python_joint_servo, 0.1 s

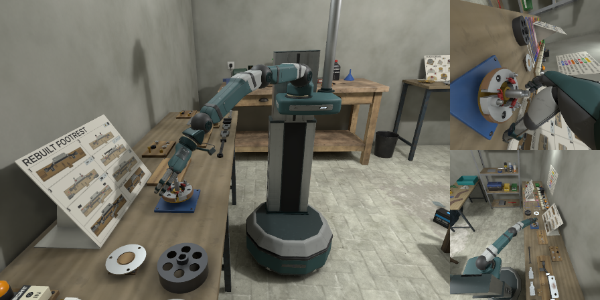R joints 39 78 38 13 -46, 700 -539 72, 1 -56 -83, 100 -7 6, 96, tips 15 -12 123, 21 106 124, 4 105 125. Torso joints 699. Base. Camera 1444 -266 508, -92 -9 -39, -8 100 -4
arm.servo_j([0.683, 1.362, 0.658, 0.222, -0.797])
arm.gripper.move(0.096)
arm.move_thumb(0.015, -0.012, 0.123)
arm.move_index(0.021, 0.106, 0.124)
arm.move_middle(0.004, 0.105, 0.125)
torso.move(0.699)
base.move(0.000, 0.000, 0.000)

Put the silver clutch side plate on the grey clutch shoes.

arm.servo_j([0.689, 1.348, 0.673, 0.230, -0.760])
arm.move_thumb(0.016, -0.012, 0.123)
arm.move_middle(0.004, 0.107, 0.125)
